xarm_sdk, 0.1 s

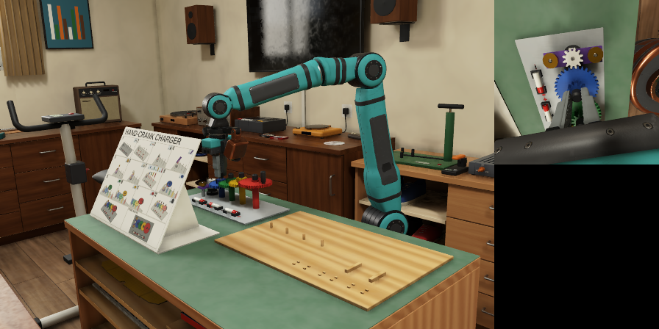R 663 -214 93, 0 0 -100, -99 -16 0, 17. Camera 1467 1043 446, -58 -79 -22, -80 60 -4
arm.set_servo_cartesian([662.8, -213.9, 93.0, 179.9, -0.1, -80.8])
arm.set_gripper_position(129)

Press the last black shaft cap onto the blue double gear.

arm.set_servo_cartesian([662.4, -213.8, 85.7, 180.0, -0.1, -80.7])
arm.set_gripper_position(0)
